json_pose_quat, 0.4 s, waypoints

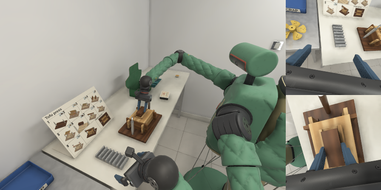R 620 167 139, -4 32 -95, 99 13 0, 39. L 376 612 232, 73 -16 -66, -15 -99 8, 110. Base. Camera 139 871 753, 48 -72 -50, -83 -55 0
{"right": {"position": [0.620, 0.167, 0.139], "rotation": [0.122, -0.650, -0.742, -0.107], "gripper": 0.039}, "left": {"position": [0.376, 0.612, 0.232], "rotation": [0.066, 0.911, -0.054, 0.404], "gripper": 0.110}, "base": [0.000, 0.000, 0.000]}

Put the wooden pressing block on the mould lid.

{"right": {"position": [0.620, 0.166, 0.130], "gripper": 0.001}, "left": {"rotation": [0.065, 0.911, -0.054, 0.405]}}
